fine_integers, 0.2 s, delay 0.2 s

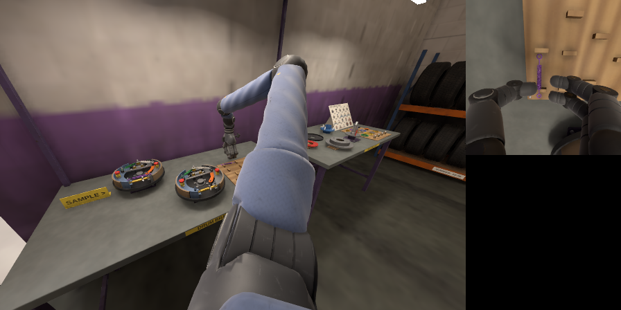R 333 -1027 70, 0 1 -100, -68 73 1, 20, tips 0 -22 158, 15 20 160, -15 20 160. Base. Head -76 27. Camera 74 -99 578, 22 -86 -46, -97 -24 0
33311,-102665,6978,-11496,29228,164,1966,0,-2178,15810,1517,2034,16027,-1517,2043,15970,0,0,0,-13244,4675

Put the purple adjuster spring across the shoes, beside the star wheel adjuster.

32758,-104279,4821,-11508,29274,12,1926,0,-2169,15812,1517,2024,16035,-1517,1988,15956,7,-1,1,-13239,4677
